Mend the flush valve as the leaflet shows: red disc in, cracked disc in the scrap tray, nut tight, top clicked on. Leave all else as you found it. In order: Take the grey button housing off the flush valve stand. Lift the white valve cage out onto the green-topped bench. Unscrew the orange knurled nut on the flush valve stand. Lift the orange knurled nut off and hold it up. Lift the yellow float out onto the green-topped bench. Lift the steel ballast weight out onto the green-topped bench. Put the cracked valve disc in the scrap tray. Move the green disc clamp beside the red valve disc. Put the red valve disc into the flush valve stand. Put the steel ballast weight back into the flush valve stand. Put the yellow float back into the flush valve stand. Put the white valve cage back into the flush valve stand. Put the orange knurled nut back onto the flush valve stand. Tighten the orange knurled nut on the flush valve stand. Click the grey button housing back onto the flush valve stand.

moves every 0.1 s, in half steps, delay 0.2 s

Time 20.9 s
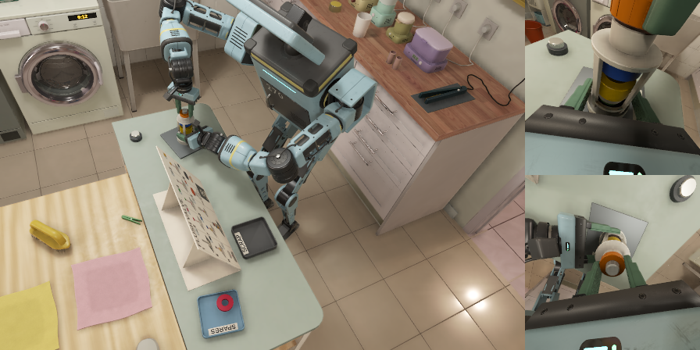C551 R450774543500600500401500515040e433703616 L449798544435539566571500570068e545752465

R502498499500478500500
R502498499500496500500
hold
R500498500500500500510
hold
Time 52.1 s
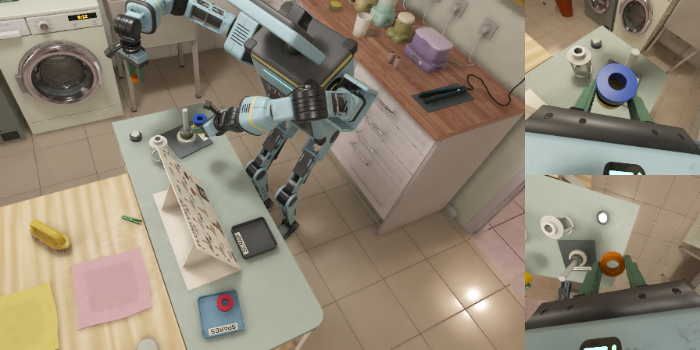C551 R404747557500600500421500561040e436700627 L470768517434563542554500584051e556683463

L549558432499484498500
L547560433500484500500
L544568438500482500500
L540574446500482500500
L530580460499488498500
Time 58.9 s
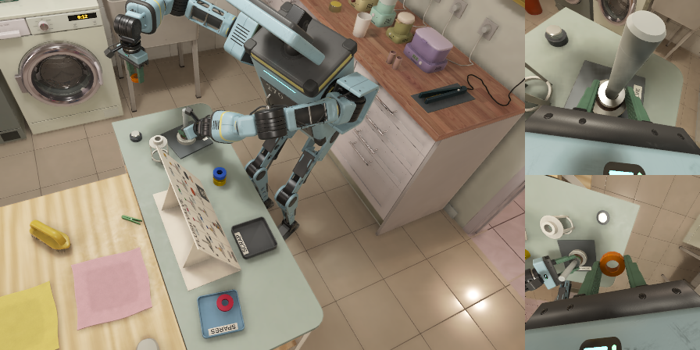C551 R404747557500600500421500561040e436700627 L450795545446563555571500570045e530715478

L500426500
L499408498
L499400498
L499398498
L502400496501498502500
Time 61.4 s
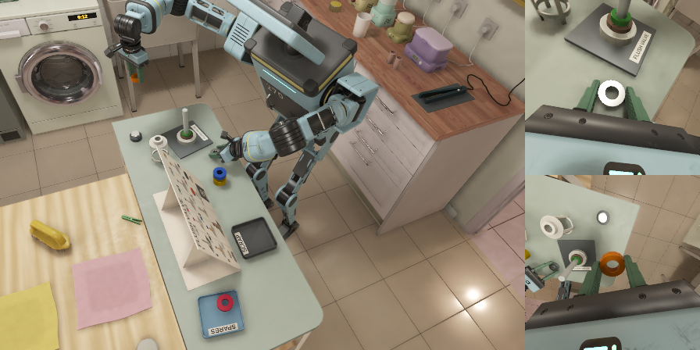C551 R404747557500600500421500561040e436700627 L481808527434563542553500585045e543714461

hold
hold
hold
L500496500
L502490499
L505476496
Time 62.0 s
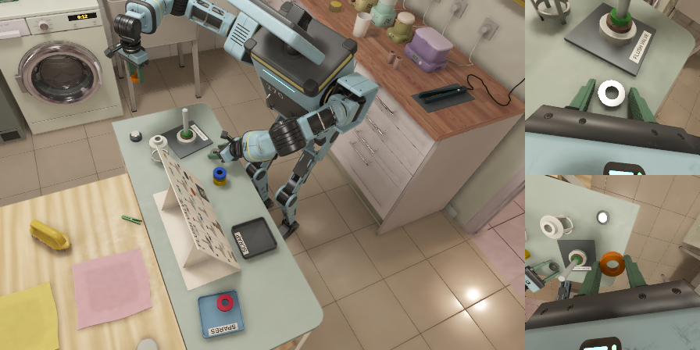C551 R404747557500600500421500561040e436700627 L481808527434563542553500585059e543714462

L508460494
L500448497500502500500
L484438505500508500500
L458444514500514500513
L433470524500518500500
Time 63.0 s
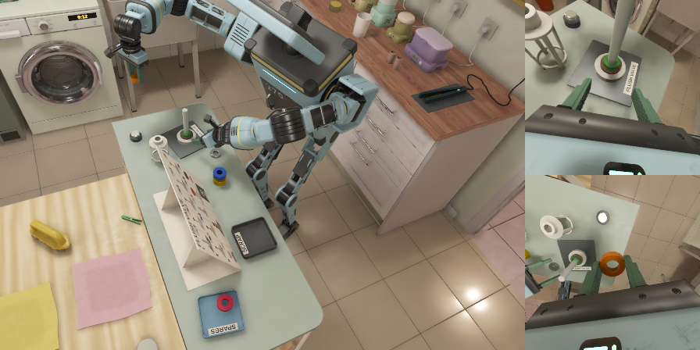C551 R404747557500600500421500561040e436700627 L464791534443563553568500573072e540708466

L491498504
hold
L498500501
hold
hold
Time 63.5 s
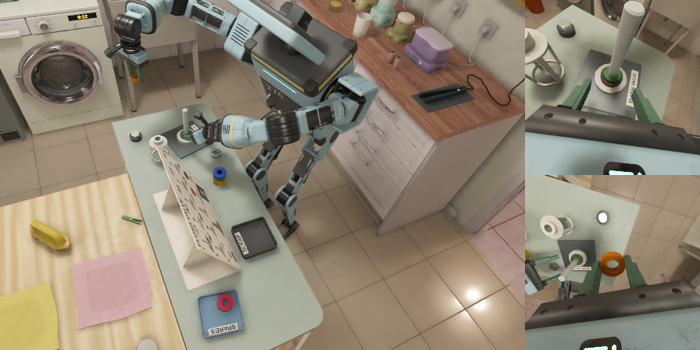C551 R404747557500600500421500561040e436700627 L460790535446563555571500570072e539710467

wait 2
L494506505
L485514513
L475526526
L468534534
L469534533
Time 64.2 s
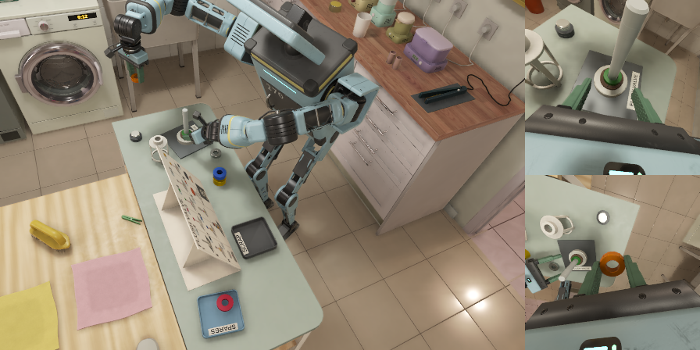C551 R404747557500600500421500561040e436700627 L456794539446563556571500570072e535713470

L473526527
L481518519
L488512511
L494506505
hold
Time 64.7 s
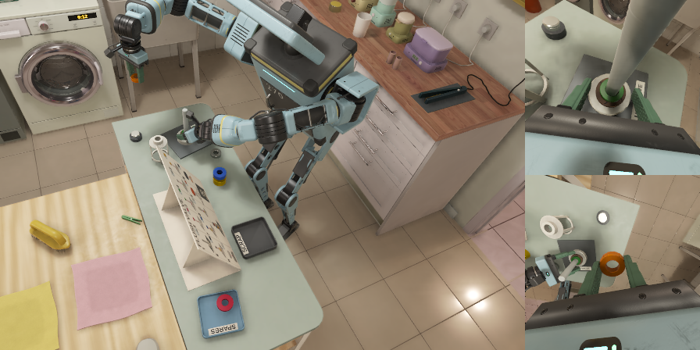C551 R404747557500600500421500561040e436700627 L450800545446563556571500570072e530719477

L500500500
L500500500500500500476
hold
hold
hold
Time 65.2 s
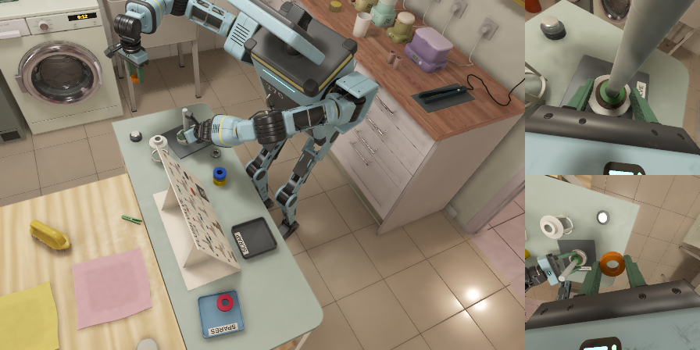C551 R404747557500600500421500561040e436700627 L450800545446563555571500570053e530720478

hold
L500500500500500500493
L500500500500500500504
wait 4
L500492500
L500480500
L500462500
L500446500
L499428498
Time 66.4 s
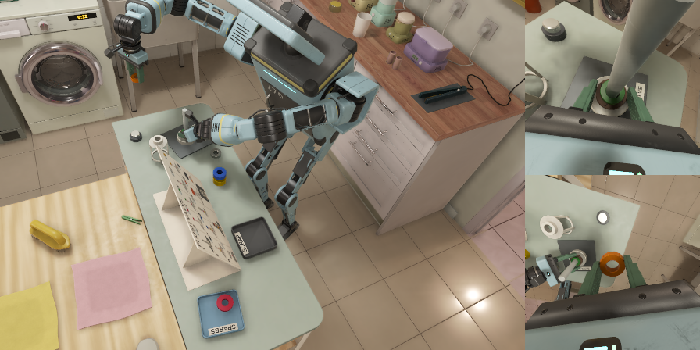C551 R404747557500600500421500561040e436700627 L450798545446563555571500570053e530719478

L499412498
L500402500
L499402498
L499408498
L499416498
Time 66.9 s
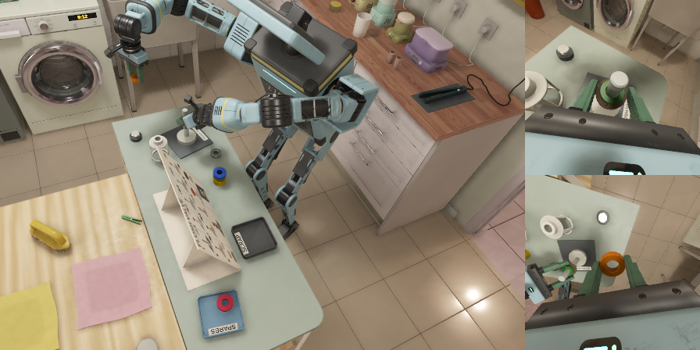C551 R404747557500600500421500561040e436700627 L450775545446563555571500570053e535697478

L502432493
L509450486501498502500
L517472473501492502500
L526486458500488500500
L539500439500484500500
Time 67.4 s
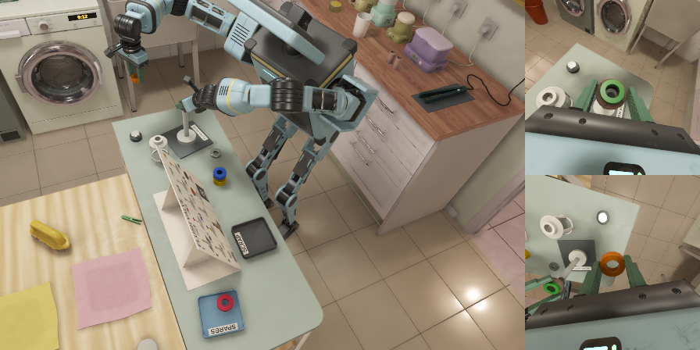C551 R404747557500600500421500561040e436700627 L451756543445563555570500571053e541685477

L550510423500480500500
L555518417500480500500
L555524417500478500500
L555530417500478500500
L555532417499478498500
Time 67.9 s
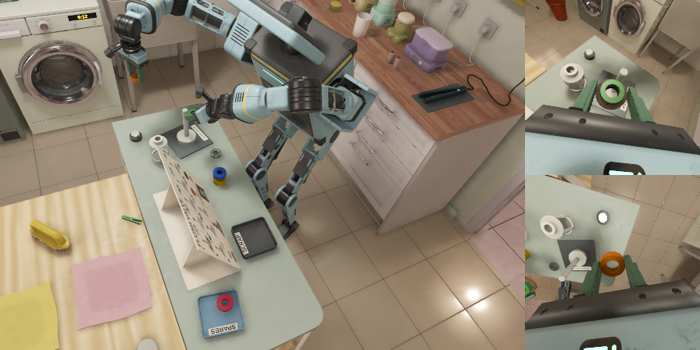C551 R404747557500600500421500561040e436700627 L464758524436562545557500582053e555679468

L554530415499478498500
L554530415500478500500
L557530416500478500500
L558530417500478497500
L555530417500478497500
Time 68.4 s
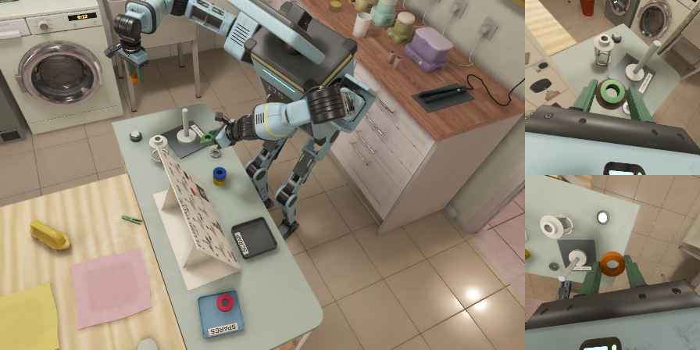C551 R404747557500600500421500561040e436700627 L479767500428563530538500592053e569679458

L555530417500478500500
L557532416500478500500
L559532414500478500500
L558532417500478500500
L558532417499478498500
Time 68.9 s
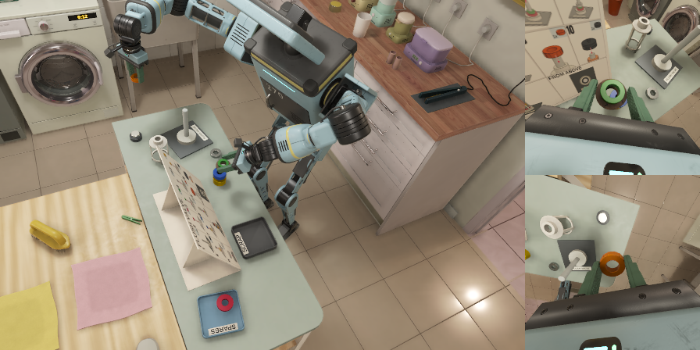C551 R404747558500600500421500561040e436700627 L494775477424563514518499598053e590689445

L558532417499478498500
L558530417500478500500
L558530417500478500500
L557530416499478498500
L557532418499478498500
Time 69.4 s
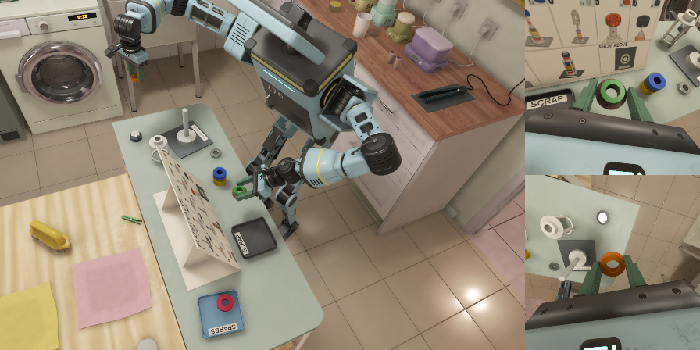C551 R404747557500600500421500561040e436700627 L508783456422563499499499600053e611702439

L555530420500480500500
L551526428500482500500e558540512
L542520439498484501500e546534511
L528514460498488501500e528522507
L516510478500494500500e516516508
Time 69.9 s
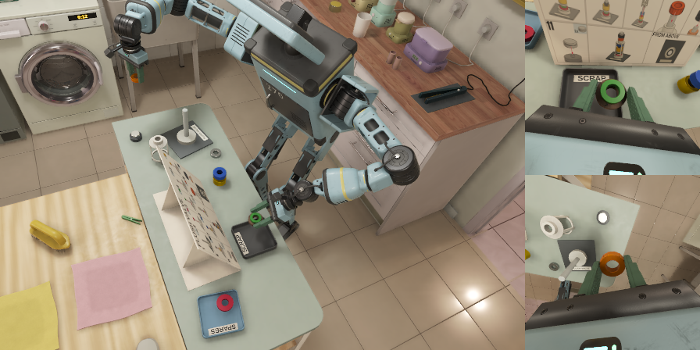C551 R404747557500600500421500561040e436700627 L525791431424563483477499597053e633716442

L506502488499496498500e508510504
L502500496e507508502
hold
L500500500
hold
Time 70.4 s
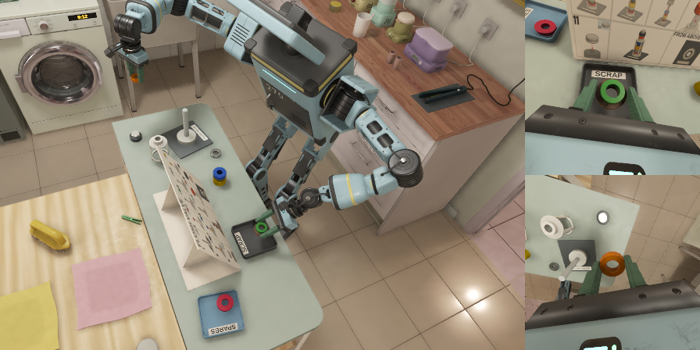C551 R404747557500600500421500561040e436700627 L528793427425563479473500596053e635719443

hold
hold
L493506498
L486516495
L479534495e481534491
L475548493e477546489
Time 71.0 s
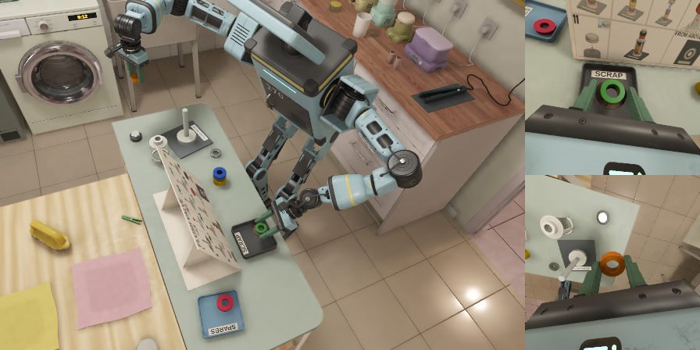C551 R404747557500600500421500561040e436700627 L527794426425563479473500596053e633720442

L485548493e482542493
L494540499
L498528501
L500522500
hold
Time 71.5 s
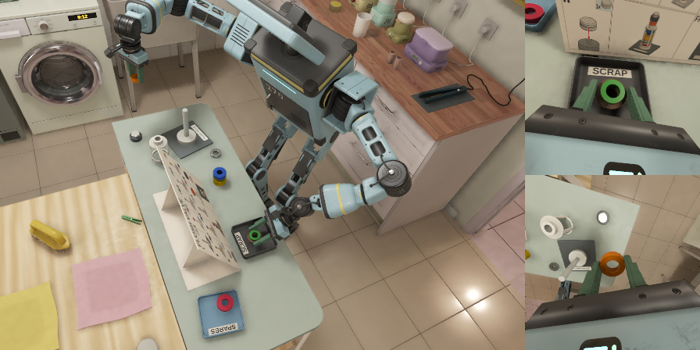C551 R404747557500600500421500561040e436700627 L523806425425563479473500596053e629730440

L503506500
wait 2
L503504500
L503502500502500499510
L502502499502500499509
hold
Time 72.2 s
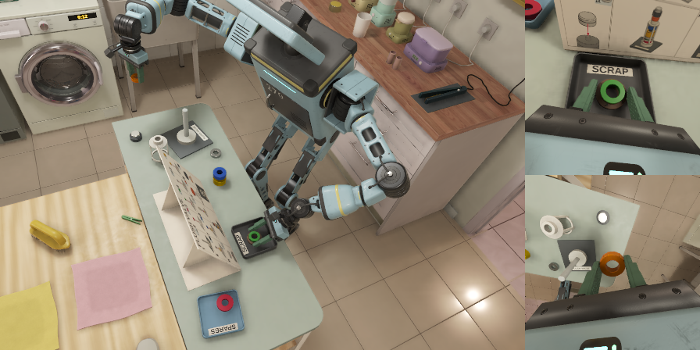C551 R404747558500600500421500561040e436700627 L523806425425563479473500596054e629730440

hold
L500498500
L500494500
L500490500
L500490500
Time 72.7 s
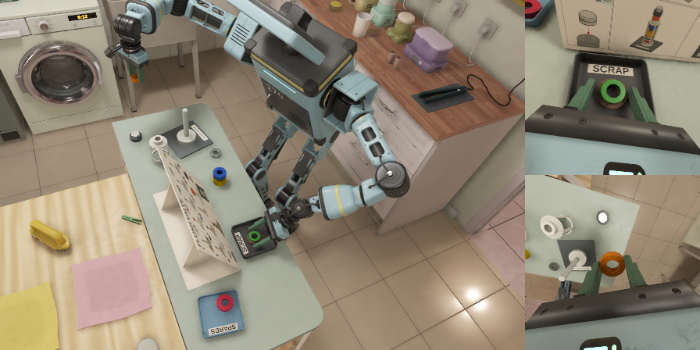C551 R404747557500600500421500561040e436700627 L523806425425563479473499596062e629730440

L498490501
hold
hold
hold
L500500500500500500473
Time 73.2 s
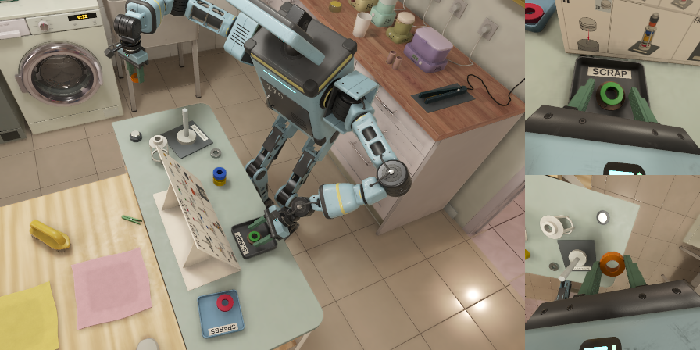C551 R404747557500600500421500561040e436700627 L523804425425563479473500596062e629728440

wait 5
L500500500500500500493
L500500500500500500504
hold
hold
hold
hold
L500488500
L500470497
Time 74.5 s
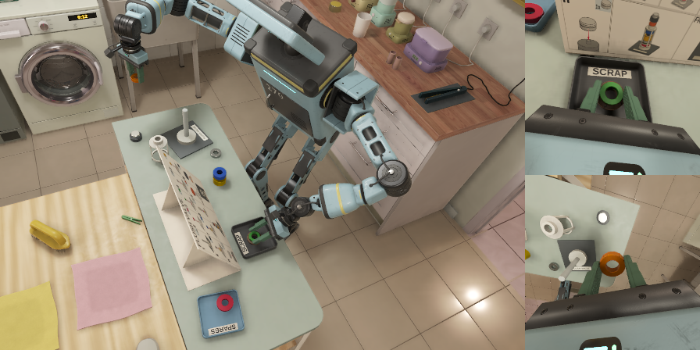C551 R404747557500600500421500561040e436700627 L523804425425563479473500596039e629728440

L498444487e511472504
L491428472500498500500e511470504
L484432442500490500500e497476500
L482450414500480500500e486490495
L477466398500476500500e467494489
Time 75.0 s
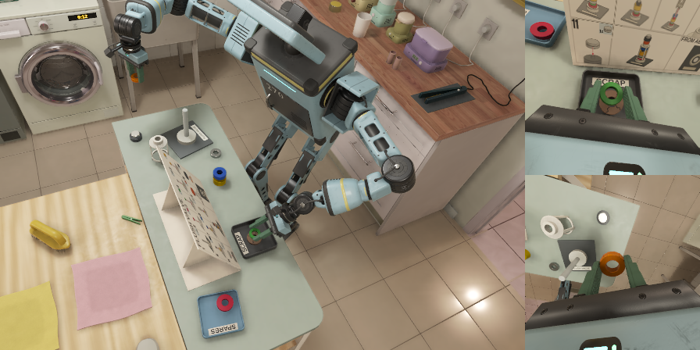C551 R404747558500600500421500561040e436700627 L522791420426563478471500596039e631722441

L475484392500476500500e449492485
L475500389497476500500
L477514391497476500500
L479524394500478500500
L480528403500480500500
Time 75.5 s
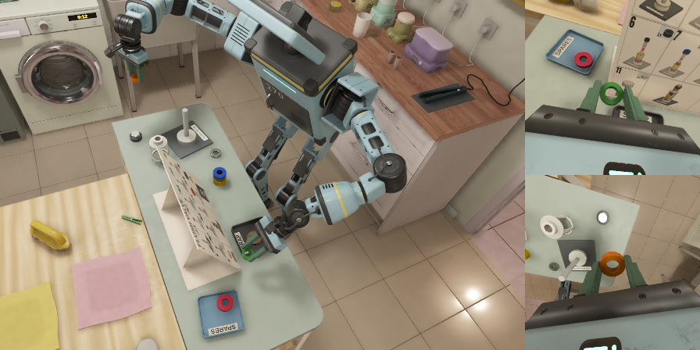C551 R404747557500600500421500561040e436700627 L515786392432563462451500587039e616720437

L485522429497484500500
L491514457497490500500
L498508477500494500500e484514499
L500504490e497514500
L500504497
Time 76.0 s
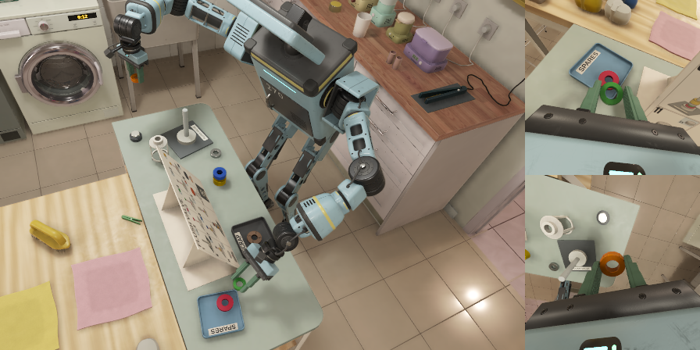C551 R404747557500600500421500561040e436700627 L511791373438563453439500580039e603723436

hold
hold
hold
hold
L490502493500498500500
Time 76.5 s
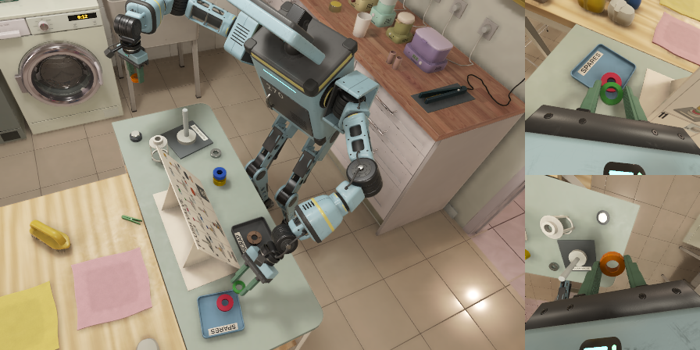C551 R404747557500600500421500561040e436700627 L510792372439563453439500579039e603724436

L477508482500494500500
L459522471500490500500
L450532462497488500500
L461542474497490500500
L481546487
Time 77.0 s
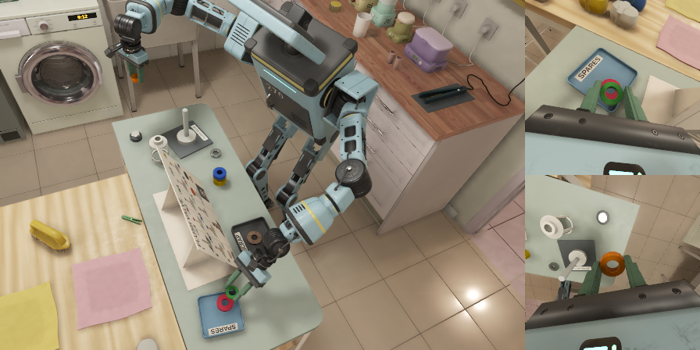C551 R404747557500600500421500561040e436700627 L503796366442563449434500575039e590729437

L495536494
L499522498
L500510500
hold
hold
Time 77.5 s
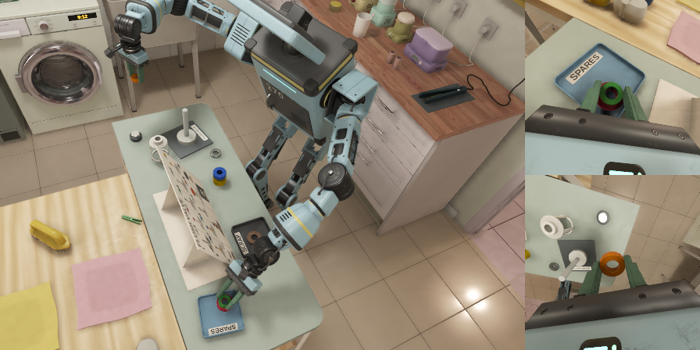C551 R404747557500600500421500561040e436700627 L500804364443563447432500574039e584736439

L502506499
L503510500500500500510
L503510500
hold
hold
L500506497502500499511
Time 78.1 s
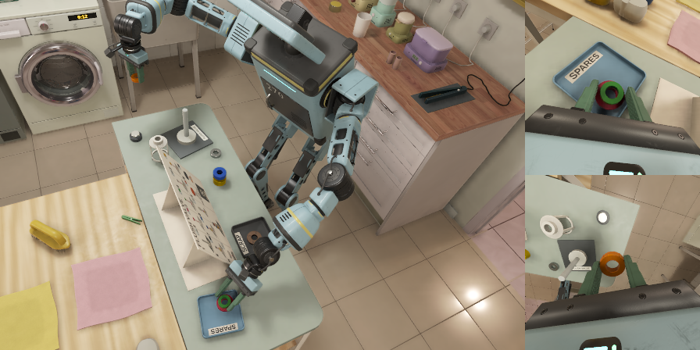C551 R404747558500600500421500561040e436700627 L500805364442562447432500574049e584736439

L493504488502494499500
L485500479500488500500
L487506485500490500500
L496516495
L506512495
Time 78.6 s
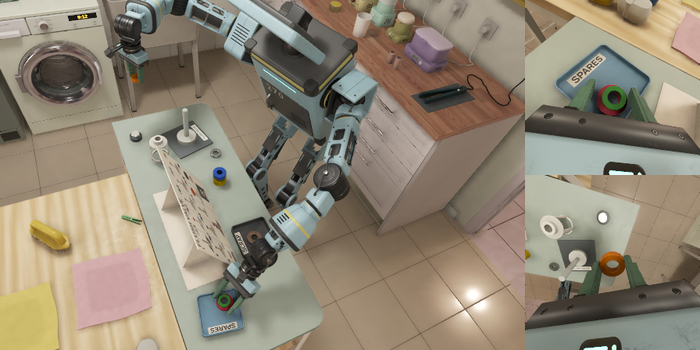C551 R404747557500600500421500561040e436700627 L498806361446563444428500570060e579739441

L511506494
L512506493
L511506494
L509506496
L504506499
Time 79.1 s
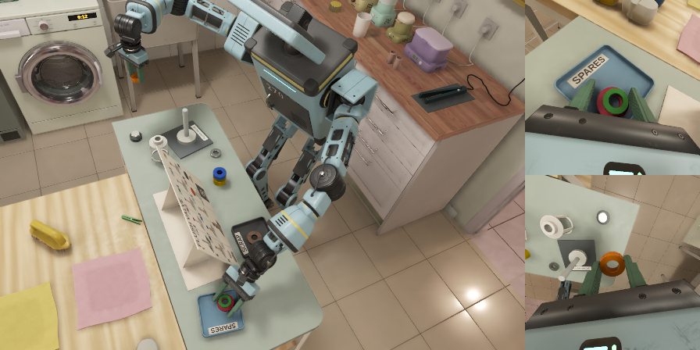C551 R404747558500600500421500561040e436700627 L500807360446563444428499569060e579741441

hold
hold
L500502503
L500498507
L509500513
